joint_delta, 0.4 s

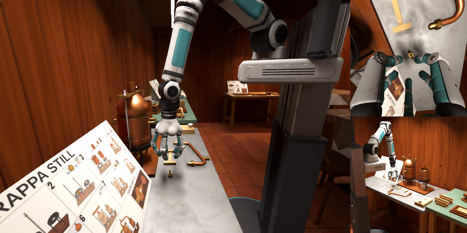R joints -41 54 110 0 13 -90, 414 305 113, 3 2 -100, -65 76 0, 52, tips 0 -35 146, 33 -11 146, 20 28 147, -20 27 147, -33 -10 147. Torso joints 842. Base. Camera 189 844 425, 33 -91 -26, -94 -34 -2

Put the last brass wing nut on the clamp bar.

R497548456506517423499t500500500i501500500m500499500r500500500l500499499 B500500500
